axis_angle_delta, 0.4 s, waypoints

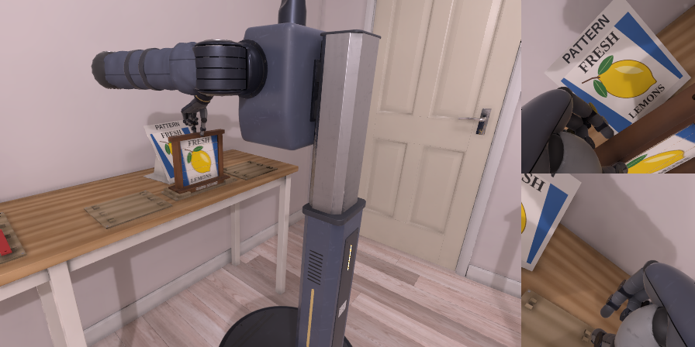R 482 -306 272, 1 0 -100, 100 -3 1, 6, tips 15 32 124, 16 61 125, 6 44 74, -10 40 66, -21 39 59. L 480 -24 227, 1 0 -100, -100 3 -1, 17, tips 15 -25 125, 15 -69 126, 7 -44 69, -10 -41 62, -22 -39 56. Base. Camera -405 652 435, 61 -72 -33, -76 -65 2

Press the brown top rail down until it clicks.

right position: 0.0 0.0 0.0; index: 0.0 0.0 0.0; middle: 0.0 0.0 0.0; ring: 0.0 0.0 0.0; little: 0.0 0.0 0.0
left position: 0.0 0.0 0.2; rotation: 0.94 0.33 -0.04 0.1; gripper: 2.2; thumb: 0.0 0.6 0.0; index: 0.0 -0.6 0.0; middle: 0.0 0.0 0.4; ring: 0.0 0.0 0.2; little: 0.0 0.0 0.2
base: 0.0 0.0 0.0
